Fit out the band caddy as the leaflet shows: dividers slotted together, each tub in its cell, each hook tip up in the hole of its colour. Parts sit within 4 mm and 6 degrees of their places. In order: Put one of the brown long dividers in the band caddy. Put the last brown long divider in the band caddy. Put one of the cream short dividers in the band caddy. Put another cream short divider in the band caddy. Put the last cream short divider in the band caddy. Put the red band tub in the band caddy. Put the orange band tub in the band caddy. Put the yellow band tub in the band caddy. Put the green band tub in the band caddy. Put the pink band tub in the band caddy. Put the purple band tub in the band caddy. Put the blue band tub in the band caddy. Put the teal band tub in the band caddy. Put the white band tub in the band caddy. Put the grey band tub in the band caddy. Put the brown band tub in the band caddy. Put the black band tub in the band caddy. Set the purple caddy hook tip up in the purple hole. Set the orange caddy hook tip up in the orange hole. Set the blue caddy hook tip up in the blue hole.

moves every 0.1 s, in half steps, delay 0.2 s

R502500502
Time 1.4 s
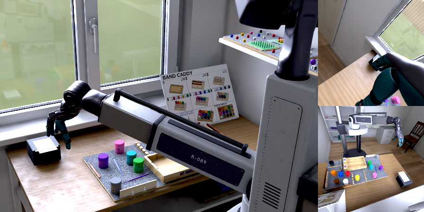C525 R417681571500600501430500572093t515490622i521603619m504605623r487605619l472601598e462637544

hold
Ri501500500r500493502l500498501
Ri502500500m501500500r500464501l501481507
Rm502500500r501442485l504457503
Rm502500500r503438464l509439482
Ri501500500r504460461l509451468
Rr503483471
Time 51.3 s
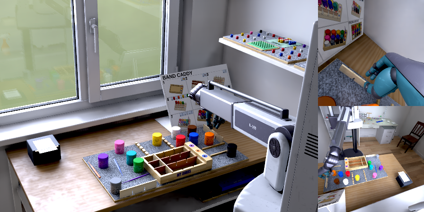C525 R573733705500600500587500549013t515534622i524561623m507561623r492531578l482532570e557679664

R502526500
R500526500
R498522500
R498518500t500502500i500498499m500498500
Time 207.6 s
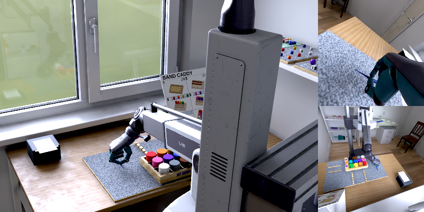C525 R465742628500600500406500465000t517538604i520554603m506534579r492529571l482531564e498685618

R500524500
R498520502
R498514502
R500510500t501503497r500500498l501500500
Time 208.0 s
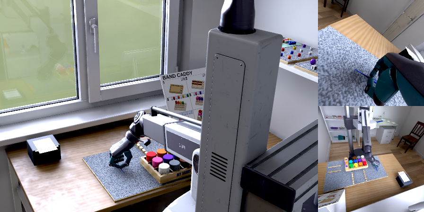C525 R465747628500600500406500466000t517538604i520554603m506534579r492529571l482531564e498690618

Rt501502498i500499500r500500499
Rt500501500l501500500
Rt499500500i500501500r500500501l500500501
Rt499499500
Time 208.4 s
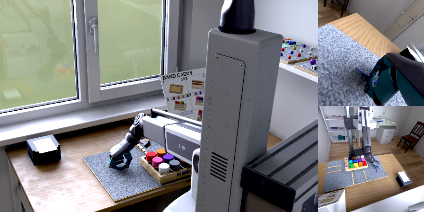C525 R465749628500600500406500465000t518538604i520554603m506534579r492529571l483531563e498692618

Rt500498500
Rt500496500i499505501m500501503r500501502l500501502
Rt501493500i499508502m500501505r500501503l500500504
Rt500493500i498509502m500501505l500500504
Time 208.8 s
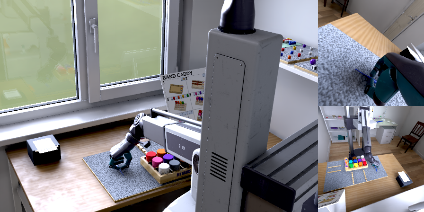C525 R465749628500600500406500465000t517537604i520555603m506534579r492529572l482531564e498691618

Rt500496500i499506501m500501504r499501503l500501504
Rt500499500m500501503r499501503
Rt500501500l500501502
Rl500501502
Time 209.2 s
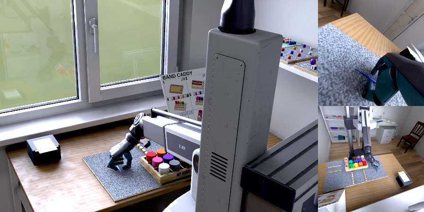C525 R465749628500600500406500465004t517530604i518564605m506536585r491531577l482532569e498691618

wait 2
R498504502500492500500i500499500
R498506502500484500500t500503499i500497499m500499498r500499497l501499498
R498504502500488500500t500501500i500499500m500500501r500500499l501500500
R498504500t500502499i500499499m500501500
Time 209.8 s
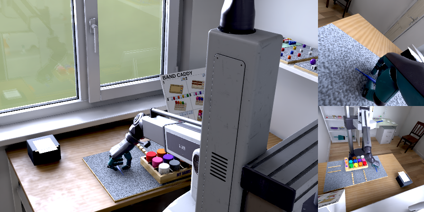C525 R465749628500600500408500462004t517531604i518564605m506536586r491531578l481532570e498692619

Rt500502499i500498499m500500498r500499497l501500499
Rm500498496r500499496l501499497
Rm500498496l501499496
Rt500501500i500499500m500498496r500499496l501500497
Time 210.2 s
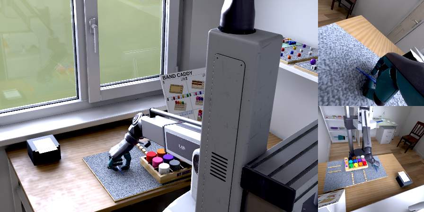C525 R465750628500600500409500458001t517533603i518562603m506536586r491531577l482532569e497692620

Rt500501500i500499500m500499497r500499496l501500498
Rt500501500i500499500m500500497r500499496
Rt500501500i500499500m500500498r500500497l501500499
Rt500501500i500499500
Rt500501500i500499500
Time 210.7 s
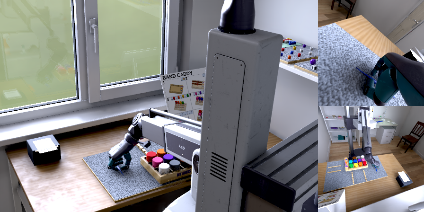C525 R465750628500600500409500458000t517536603i519560603m507534580r491530572l482531564e497692620

Rt500501500i500499500
Rt500501500i500499500
Rt500501500i500499500
Rt500501500i500499500
Rt500502500i500499500
Ri500499500
Ri500499500
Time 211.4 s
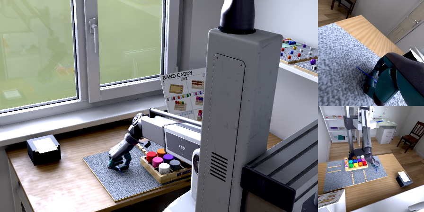C525 R465750628500600500409500458000t517538603i519558603m507534579r492530571l483531563e497692620

R500494502i500499500
R500488502
R500482500t500501500i500499500
R500478500i500499500
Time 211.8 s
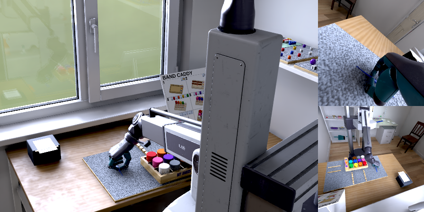C525 R465749628500600500409500458000t517539603i519557603m507534579r492530571l483531563e497692620

R500474500t500501501i500498500m500503508r500501507l500501507
R500474500t500503501i500496500
R500482500
Rt500503500l500501503
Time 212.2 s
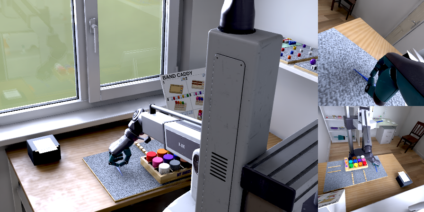C525 R465744628500600500409500458000t517540603i519555603m507535582r492530575l482531566e497688620

Ri500499499
hold
Rt501499498i501498498r500500499
Rt501500498i501497498m500498497r500499497l501500497
R498500500500502500500t500499499i500498499m500499497l501500498
R494502499500504500500t500497501i499503500m500499499r500500498l500500499
R494506499t500494502i499508502m499501502r500501501l500500502
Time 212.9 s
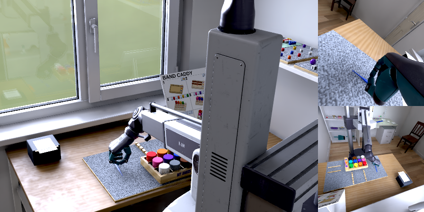C525 R465743628500600500409500458000t518541603i520553602m507536586r492531578l482532570e497686620

R496510499500502500500t500493501i499509502
R498514502
R500518502t500497499i499503501m500500501
R500518500
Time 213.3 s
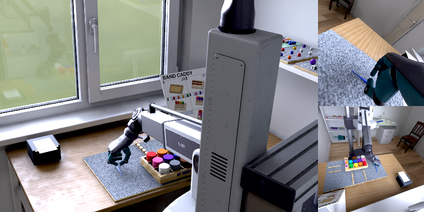C525 R464744628500600500408500460000t518536605i519559604m506536586r492531578l482532570e496687619

R500514500
R500512502
R500514502
R500512500
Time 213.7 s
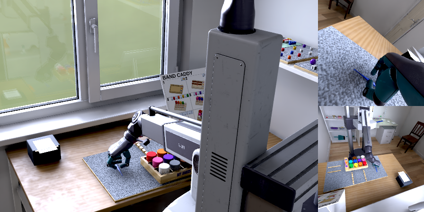C525 R464747628500600500408500461001t518533604i518562605m506536587r492531578l482532570e496690619

R500508500
R500504500
Rt500501500i500498500
Rt500505500i501496499
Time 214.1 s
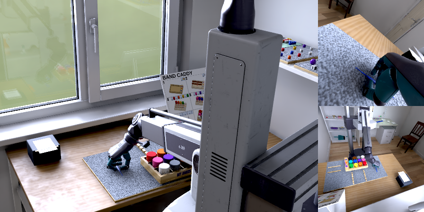C525 R464750628500600500408500461001t518533604i518562605m506536587r492531578l482532570e496692619

Ri501496499
Ri501496499
Rt500502500i500496499
Rt500502500i500496499
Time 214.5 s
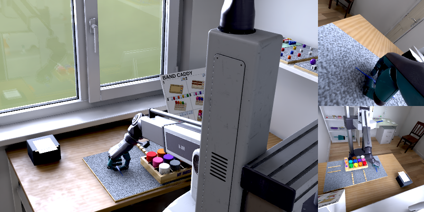C525 R464750628500600500408500461000t518536604i519559604m506536587r492531578l482532570e496692619

Rt500502500i500496499
Rt500501500i500500501
Rt500500499i500499499m500500498r500499498l500500499
Rm500499496r500499496l501500497
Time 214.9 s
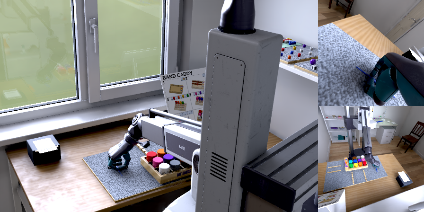C525 R464750628500600500408500461000t518539604i519555603m506536587r492531578l482532570e496692619

Rt500502499i500497499m500498496l501499497
R500494500m500498496r500499496l501499497
R500486500m500499496r500499496l501500497
R500482502r500499496
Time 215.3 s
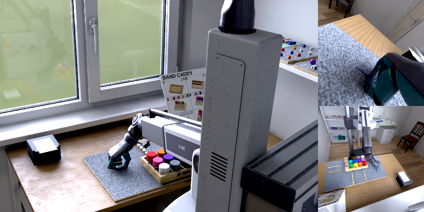C525 R464750628500600500408500461000t518538603i520555602m506535584r492531575l482532567e496692619

R500480502m500500497
R500476502r500500497
R498472500
R498480500
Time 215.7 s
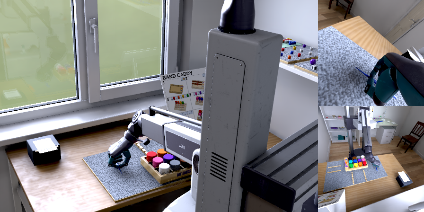C525 R464746628500600500408500461000t518538604i519554603m506534580r492530572l483531564e497689619

hold
hold
hold
hold
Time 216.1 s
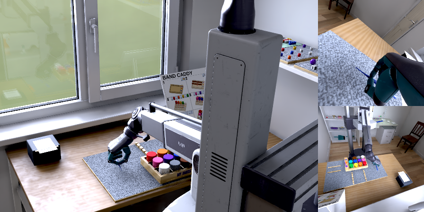C525 R464742628500600500408500461000t518538604i519554603m506534579r492530571l483531564e496686619

R502472502497506504500
R502440502495514507500
R504412503490522513500
R508394503487526516500
R512382504487528518500
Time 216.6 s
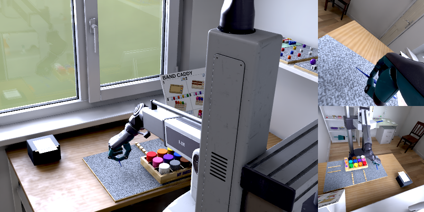C525 R464738628498600499407498464000t518538604i519554603m506534579r492530571l483531564e498681618

R514378504485530520500
R519378507484530522500
R527380508484528522500
R539382510482528522500
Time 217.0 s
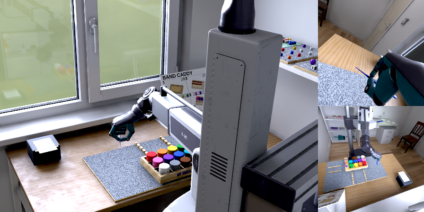C525 R466711628483598491403482487000t518538604i519554603m506534579r492530571l483531564e508664616

R549390512480530521500
R569410515478532521500
R590430518476532523500
R606462523470534522500
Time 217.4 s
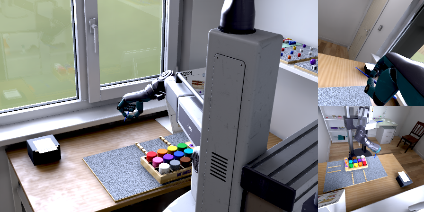C525 R473686630465593485406467511000t518538604i519554603m506534579r492530571l483531564e522649613

R613490526466536521500
R621502527464536523500
R620506525466532525500
R620506525466532525500
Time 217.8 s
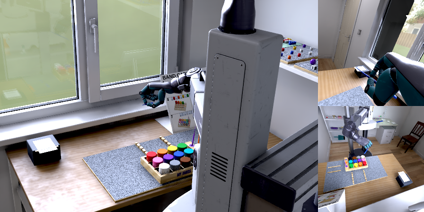C525 R494676634446581478419458542000t518538604i519554603m506534579r492530571l483531564e545648611

R618506525468532525500
R618508523467530527500
R616516523467528529500
R610536524465524531500
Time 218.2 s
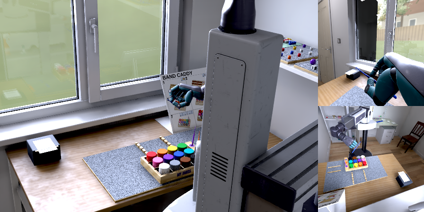C525 R520676638426563475442458570000t518538604i519554603m506534579r492530571l483531564e570656609

R596562519462522534500
R574588516460518536500
R551606512458512536500
R531614509458508536500
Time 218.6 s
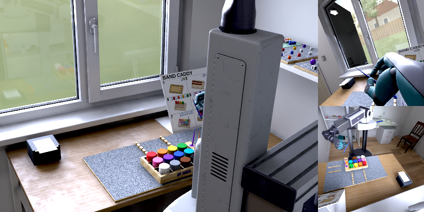C525 R543682643409536478466468589000t518538604i519554603m506534579r492530571l483531564e591671607

R516614503460506534500
R504594501472504524500
R500566500486502512500
R498536500493500503500
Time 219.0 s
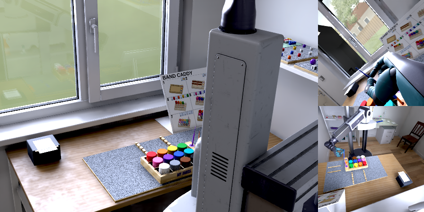C525 R551705644402502479479490597000t518538604i519554603m506534579r492530571l483531564e597700607

hold
hold
hold
hold
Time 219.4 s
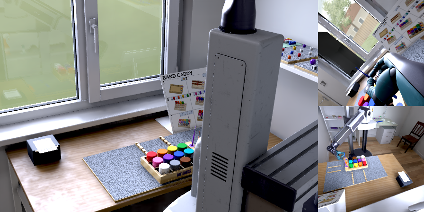C525 R552713644402495479480496598000t518538604i519554603m506534579r492530571l483531564e597710606

hold
R498500502
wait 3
R502498488498500502500
R508500477495500503500
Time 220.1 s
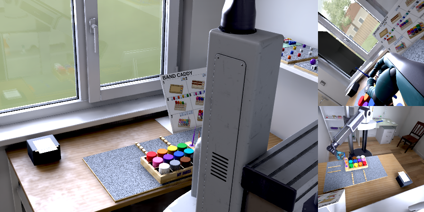C525 R552713645402496479480496598000t518538604i519554603m506534579r492530571l483531564e597710607

R510502477
R506506487
R501508496
R498508500
